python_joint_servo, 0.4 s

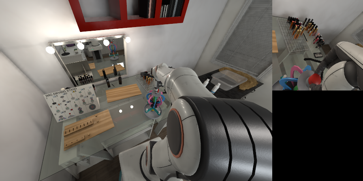R joints 26 -12 128 -33 35 28, 487 -234 342, 1 0 -100, 70 -72 1, 13, tips 20 43 176, 21 90 178, 10 64 89, -14 61 79, -31 60 72. Torso joints 557. Base. Camera 18 128 872, 68 -25 -69, -34 -94 0
arm.servo_j([0.449, -0.209, 2.231, -0.578, 0.617, 0.494])
arm.gripper.move(0.013)
arm.move_thumb(0.020, 0.043, 0.176)
arm.move_index(0.021, 0.090, 0.178)
arm.move_middle(0.010, 0.064, 0.089)
arm.move_ring(-0.014, 0.061, 0.079)
arm.move_little(-0.031, 0.060, 0.072)
torso.move(0.557)
base.move(0.000, 0.000, 0.000)

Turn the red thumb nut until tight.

arm.servo_j([0.301, -0.125, 2.154, -0.989, 0.970, 1.119])
arm.gripper.move(0.000)
arm.move_thumb(0.024, 0.058, 0.172)
arm.move_index(0.024, 0.075, 0.173)
arm.move_ring(-0.015, 0.062, 0.079)
arm.move_little(-0.030, 0.059, 0.073)
